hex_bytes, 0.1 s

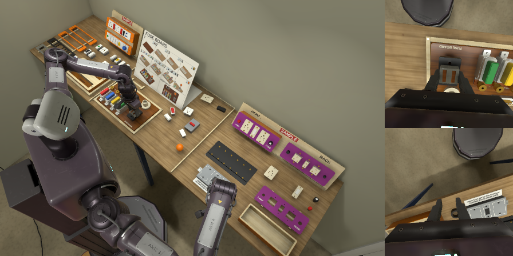R 105 1139 293, 0 100 0, -55 0 83, 32. L -317 1196 859, 0 100 0, -75 0 66, 41. Base. Camera 1270, 0 85 53, 100 0 0

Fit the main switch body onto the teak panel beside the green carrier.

800800800800800800B577FC80A819800800800B72800800800
